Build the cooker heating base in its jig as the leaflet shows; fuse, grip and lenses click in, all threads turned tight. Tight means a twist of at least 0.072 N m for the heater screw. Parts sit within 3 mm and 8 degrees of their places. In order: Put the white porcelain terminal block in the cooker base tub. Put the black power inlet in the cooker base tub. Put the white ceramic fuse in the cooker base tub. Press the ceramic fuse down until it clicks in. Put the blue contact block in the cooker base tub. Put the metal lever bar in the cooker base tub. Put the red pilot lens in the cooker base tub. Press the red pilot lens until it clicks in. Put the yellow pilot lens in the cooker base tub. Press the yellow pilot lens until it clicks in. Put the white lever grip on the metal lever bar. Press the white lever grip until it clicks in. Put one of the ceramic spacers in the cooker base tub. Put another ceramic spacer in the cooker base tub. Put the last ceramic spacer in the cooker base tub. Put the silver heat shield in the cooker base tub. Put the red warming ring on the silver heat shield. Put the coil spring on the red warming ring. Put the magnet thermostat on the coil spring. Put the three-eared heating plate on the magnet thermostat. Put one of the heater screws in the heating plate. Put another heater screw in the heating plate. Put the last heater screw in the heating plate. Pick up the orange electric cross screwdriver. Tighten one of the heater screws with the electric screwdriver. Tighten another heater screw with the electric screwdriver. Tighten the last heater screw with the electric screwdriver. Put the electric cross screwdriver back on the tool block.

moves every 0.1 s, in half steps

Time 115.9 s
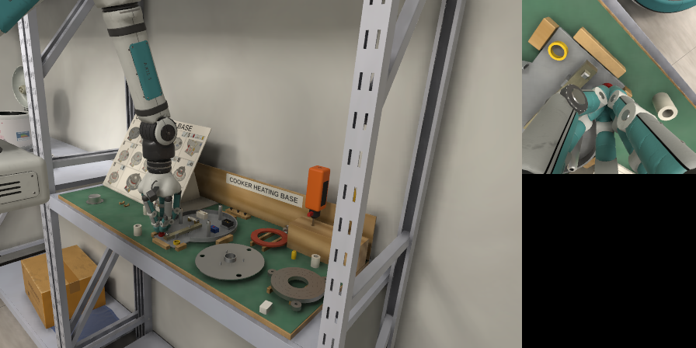C517 R445605455500600501433500574004t500490648i508498651m501508650r490506652l490495648e420449423

R504520500t500502499i496502499m498497499r503497499l503501499
R504506498t500499500i500501500m499501500r499500500l499500500
R504494498i500500499m500501500r499501499
R504480498i501499497m501502498r500501497l499500499
R504466498t500499499i501499497m502503498r500501497
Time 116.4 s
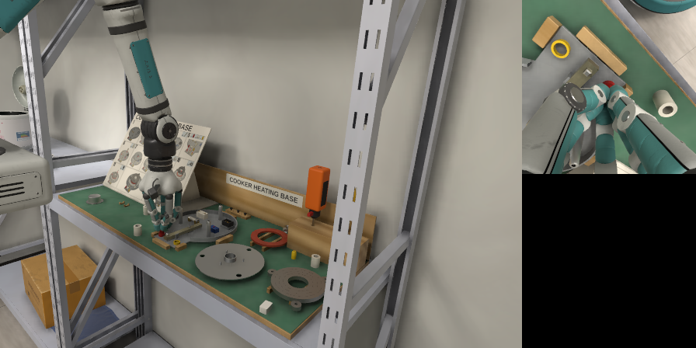C517 R445603455500600500433500574008t500488648i509498651m501508651r488508652l488495649e419448421

R500460496t500498499i506497498m506506499r500503497l498500499
R498474496t500495499i506497497m507505498r501504497l496500499
Rt500493499i507497498m507505498r500506497l494499499
Rt500491499i509497498m507506498r498508498l491498499
Rt500494500l494498500
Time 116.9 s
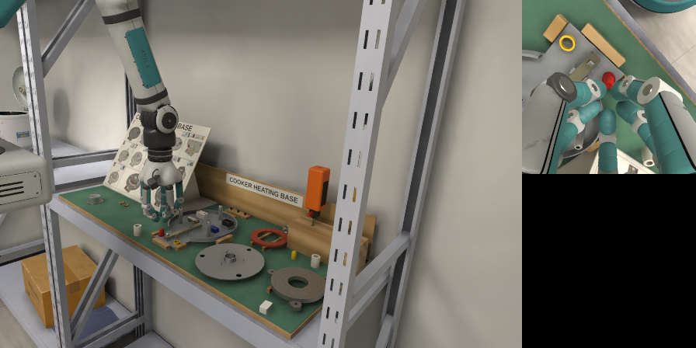C517 R445598455500600500433500574021t500481647i517495647m509514647r488514647l482494647e416445418

R500498498l497499500
R506496496500504500500m502502500
R530490491504520498500t500496500i504498500m503504500r498503500l496499500
R561484487508540496500i504498500m503504500r498503500
R589486482510550496500
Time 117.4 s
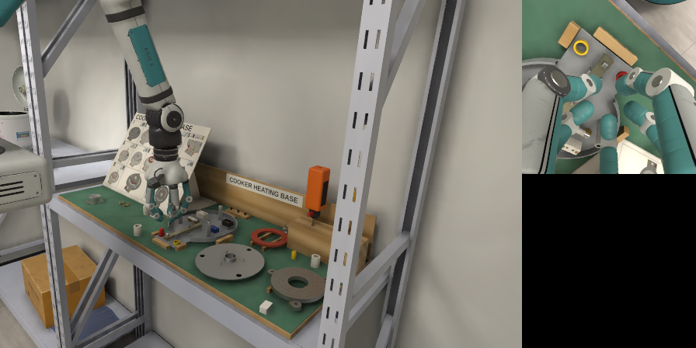C517 R452596454502600503445499583033t500475647i523493646m514520646r485520646l477492647e418444415

R607490479510552496500r499502500
R613494477510550496500
R613498475512548499500
R613500473512548499500
R613500471512546499500
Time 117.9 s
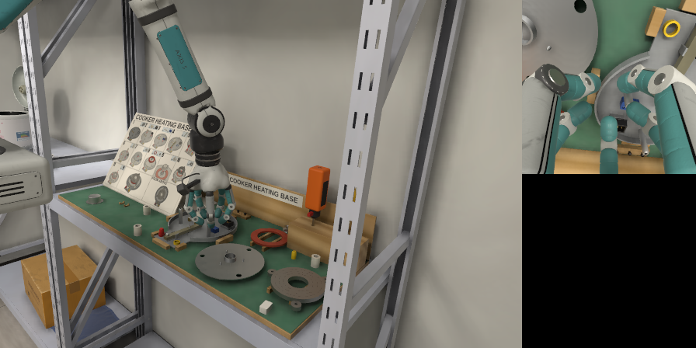C517 R482595448506599511489490599037t500474647i525492646m515522646r484521646l475492647e431448409

R611500473512544499500
R611504473512544501500
R609506471512544501500
R607508469512544501500
R601510468512542503500
